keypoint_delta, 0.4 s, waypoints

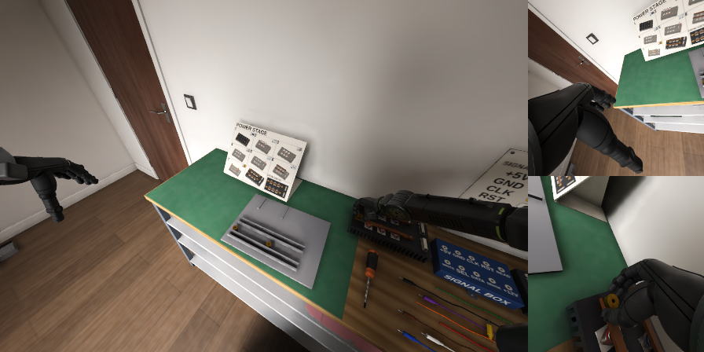R 386 580 434, 1 100 0, -16 0 99, 24, tips 12 21 104, 20 58 105, 6 58 105, -9 34 55, -18 33 50. L -377 261 241, 0 100 0, 13 0 -99, 81, tips 13 10 103, 18 -89 104, 3 -90 105, -11 -90 102, -24 -88 86. Base. Camera 665, 0 65 76, 100 0 0

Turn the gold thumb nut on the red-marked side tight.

R501500500497501513501501488t500504500i500491500m500492500r500500500l500500500 L500500500 B500500500
